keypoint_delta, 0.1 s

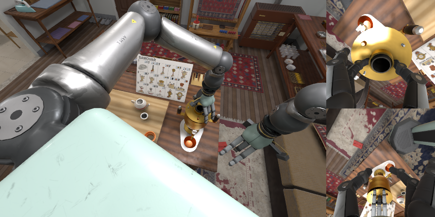R 324 532 158, -1 100 0, -82 -1 -57, 40, tips 0 -30 145, 23 103 129, 0 28 147, -23 102 129. L 203 611 378, 0 100 -1, -50 1 87, 51, tips 0 37 145, 23 -77 145, 0 -32 147, -23 -77 145. Base. Head 35 58. Camera 873, 0 85 53, 100 0 0

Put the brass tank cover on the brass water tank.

R500500500504500502496500497t500499500i500499500m500501500r500500500 L499512500508501488494501514t500483496i500500500m500528491r500499500 B500500500
